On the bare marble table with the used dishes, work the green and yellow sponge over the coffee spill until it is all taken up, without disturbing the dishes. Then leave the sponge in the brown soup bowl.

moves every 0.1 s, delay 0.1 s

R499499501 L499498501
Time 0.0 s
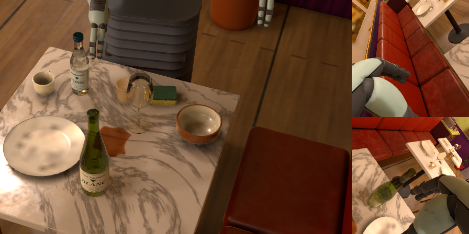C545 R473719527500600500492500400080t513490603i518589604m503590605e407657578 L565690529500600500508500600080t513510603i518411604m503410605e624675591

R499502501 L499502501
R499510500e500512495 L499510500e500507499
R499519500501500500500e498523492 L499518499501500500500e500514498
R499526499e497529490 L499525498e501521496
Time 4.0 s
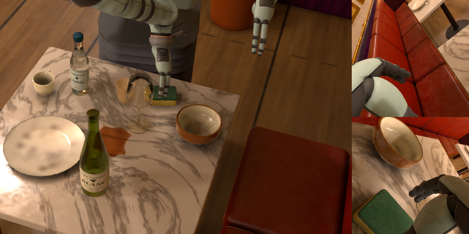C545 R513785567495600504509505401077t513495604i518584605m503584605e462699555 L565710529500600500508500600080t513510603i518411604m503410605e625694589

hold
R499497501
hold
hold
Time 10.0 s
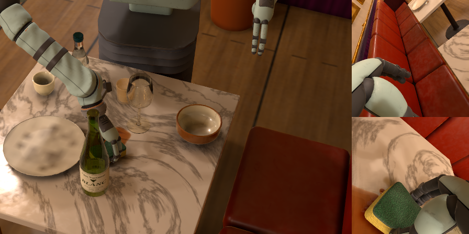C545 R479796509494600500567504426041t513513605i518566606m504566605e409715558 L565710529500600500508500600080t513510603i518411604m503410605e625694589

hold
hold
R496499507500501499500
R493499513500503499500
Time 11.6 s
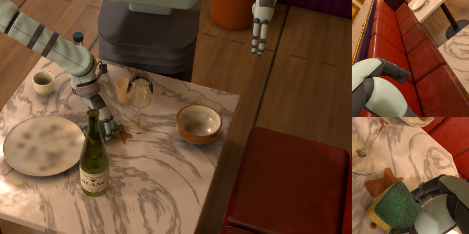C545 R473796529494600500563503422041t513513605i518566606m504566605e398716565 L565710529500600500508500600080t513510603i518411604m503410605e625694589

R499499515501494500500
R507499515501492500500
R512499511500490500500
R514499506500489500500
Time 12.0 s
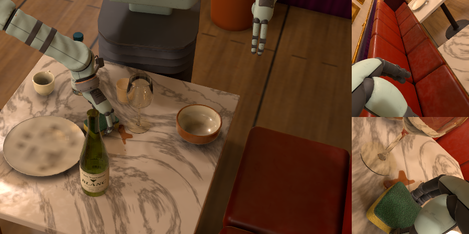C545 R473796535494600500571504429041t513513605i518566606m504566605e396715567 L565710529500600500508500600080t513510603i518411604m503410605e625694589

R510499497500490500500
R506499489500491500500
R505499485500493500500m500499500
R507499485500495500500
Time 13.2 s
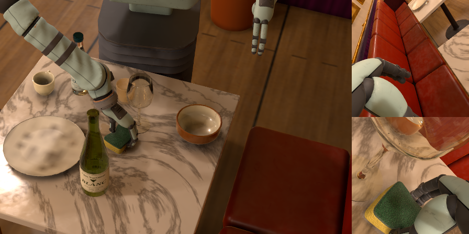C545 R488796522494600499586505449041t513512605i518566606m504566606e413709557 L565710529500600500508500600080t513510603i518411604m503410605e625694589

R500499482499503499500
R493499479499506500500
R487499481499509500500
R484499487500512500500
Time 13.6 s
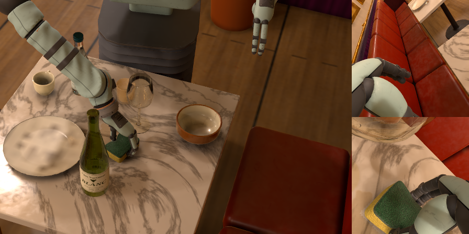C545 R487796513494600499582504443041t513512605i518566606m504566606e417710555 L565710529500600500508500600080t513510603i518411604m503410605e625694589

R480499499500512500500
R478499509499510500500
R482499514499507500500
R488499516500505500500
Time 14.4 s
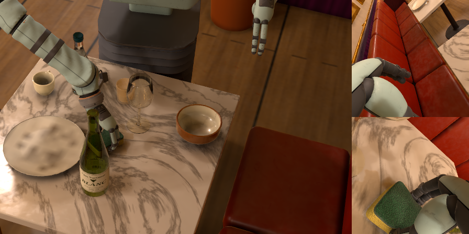C545 R477796520494600499570504428041t513512605i518566606m504567606e405712561 L565710529500600500508500600080t513510603i518411604m503410605e625694589

R504499510500494500500
R510499504500492500500
R514499498500492500500
R513499494500494500500
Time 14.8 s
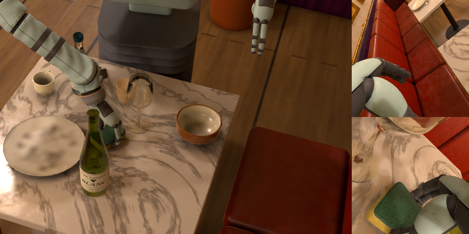C545 R479796523494600499576504435041t513512605i518566606m504567606e405711561 L565710529500600500508500600080t513510603i518411604m503410605e625694589

R508499496500496500500
hold
hold
hold
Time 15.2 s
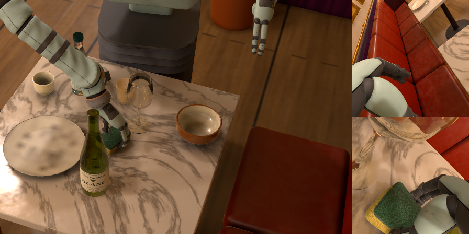C545 R482796521494600499579504439041t513512605i518566606m504567606e409710559 L565710529500600500508500600080t513510603i518411604m503410605e625694589

R500491501
R501482499
R504471495500501500500
R509462491
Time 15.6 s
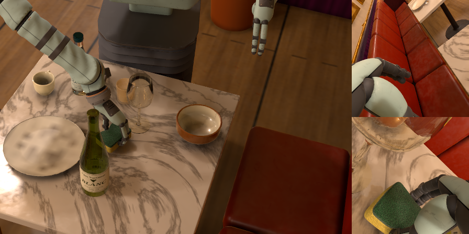C545 R483791520494600499579504439041t513512605i518566606m504567606e409707559 L565710529500600500508500600080t513510603i518411604m503410605e625694589

R519461487
R529464486
R539470490500501500500e535484491
R545478497500502500500
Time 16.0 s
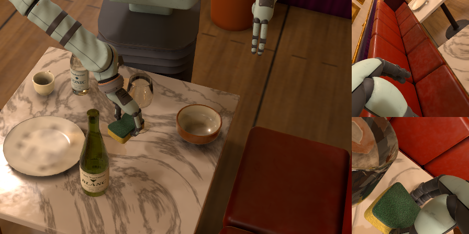C545 R493775514494600499578504438041t513512605i518566606m504567606e416696558 L565710529500600500508500600080t513510603i518411604m503410605e625694589

R547486506499503500500
R548492513499504500500
R547495518499504499500
R545499522499504499500
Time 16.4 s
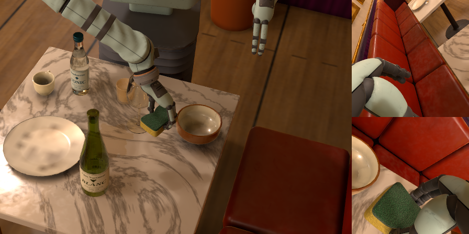C545 R514770518493600499575505434041t513512605i518566606m504567606e434692555 L565710529500600500508500600080t513510603i518411604m503410605e625694589

R543501525499504499500
R540504527499505500500
R533505525499504500500
R525506521499503499500
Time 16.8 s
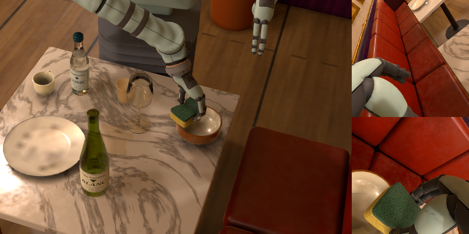C545 R533772528493600499570504429041t513512605i518566606m504567606e452692554 L565710529500600500508500600080t513510603i518411604m503410605e625694589

R516506515499503499500
R509505509
R503503505
hold
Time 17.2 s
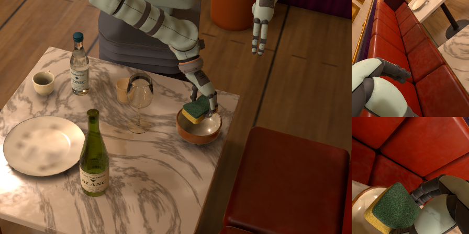C545 R540775534494600498568503427041t513512605i518566606m504567606e460694556 L565710529500600500508500600080t513510603i518411604m503410605e625694589

hold
hold
R499504501
R499511501
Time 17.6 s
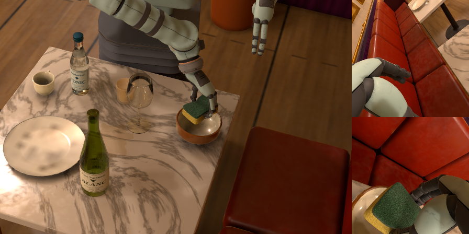C545 R540775534494600498568503427041t513512605i518566606m504567606e461695556 L565710529500600500508500600080t513510603i518411604m503410605e625694589

R499518501500501500500
R498523501
R498522501
R499518501
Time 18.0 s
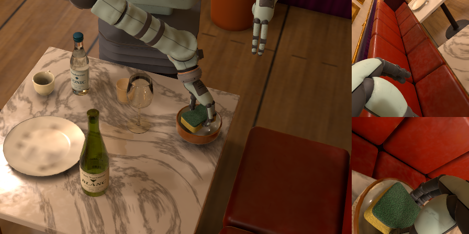C545 R539785534494600498567503426041t513512605i518566606m504567606e462700555 L565710529500600500508500600080t513510603i518411604m503410605e625694589

R499513501500500500500
R499508501
R499503501
hold
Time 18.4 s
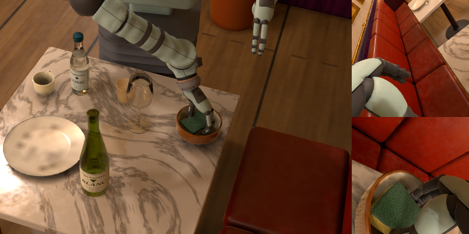C545 R539790534494600499567503426041t513512605i518566606m504567606e463705554 L565710529500600500508500600080t513510603i518411604m503410605e625694589

hold
Rt500503500
Rt500499500i500502500m500502500
Rt500493500i500508500m500508500
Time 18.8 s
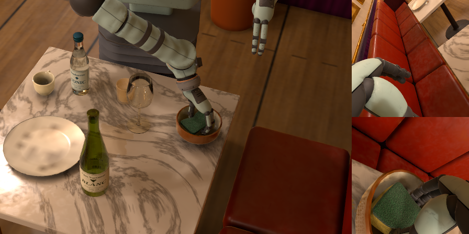C545 R539790534494600498567503426042t513512605i518566606m504567606e463705554 L565710529500600500508500600080t513510603i518411604m503410605e625694589

Rt500489500i500512500m500511500
Rt500490499i500510499m500510499
Rt500493499m500506499
Ri500502500m500502500
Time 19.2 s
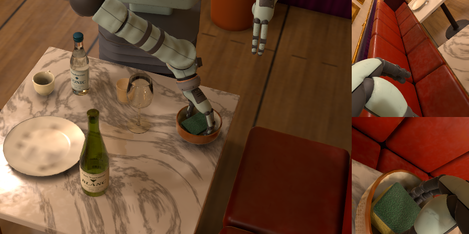C545 R539790534494600498567503426063t513502605i518578605m503578605e463705554 L565710529500600500508500600080t513510603i518411604m503410605e625694589

Rt500499500
hold
hold
hold
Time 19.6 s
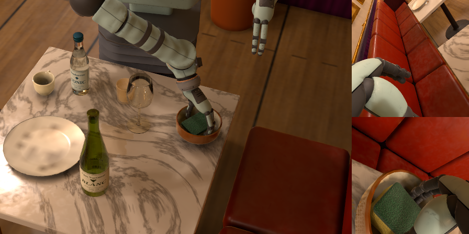C545 R539790534494600498567503426066t513500604i518579606m503579606e463705554 L565710529500600500508500600080t513510603i518411604m503410605e625694589

R499491501
R499481501
R499469502
R499461501
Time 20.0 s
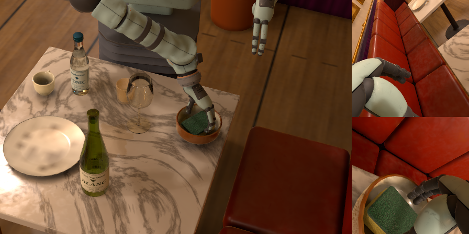C545 R539785534494600498567503426066t513500604i518579606m503579606e462703554 L565710529500600500508500600080t513510603i518411604m503410605e625694589

R499461501
R499466501
R499475501
R499483501
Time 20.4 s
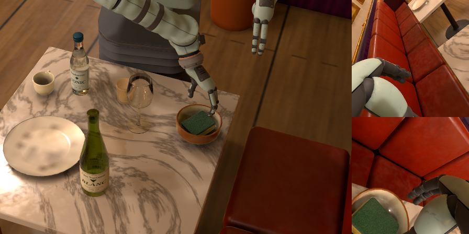C545 R539770534494600498567503426066t513500604i518579606m503579606e460691556 L565710529500600500508500600080t513510603i518411604m503410605e625694589

hold
R500496501
hold
hold
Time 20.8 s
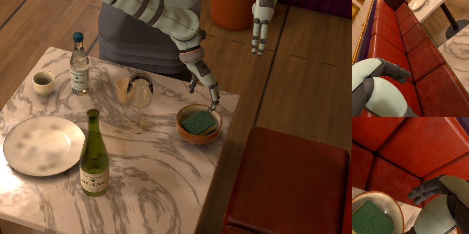C545 R539767534494600498567503426066t513500604i518579606m503579606e459689557 L565710529500600500508500600080t513510603i518411604m503410605e625694589

hold
hold
hold
hold
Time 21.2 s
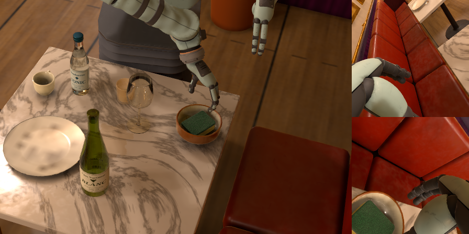C545 R539767534494600498567503426066t513500604i518579606m503579606e459689557 L565710529500600500508500600080t513510603i518411604m503410605e625694589

hold
hold
hold
hold
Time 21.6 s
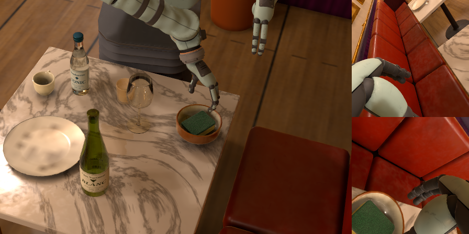C545 R539767534494600498567503426066t513500604i518579606m503579606e459689557 L565710529500600500508500600080t513510603i518411604m503410605e625694589

hold
hold
hold
hold
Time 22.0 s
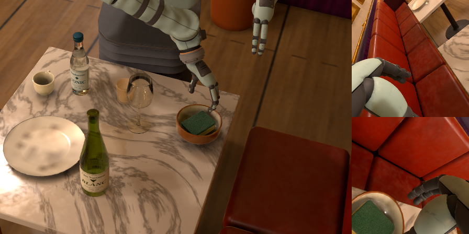C545 R539767534494600498567503426066t513500604i518579606m503579606e459689557 L565710529500600500508500600080t513510603i518411604m503410605e625694589

done
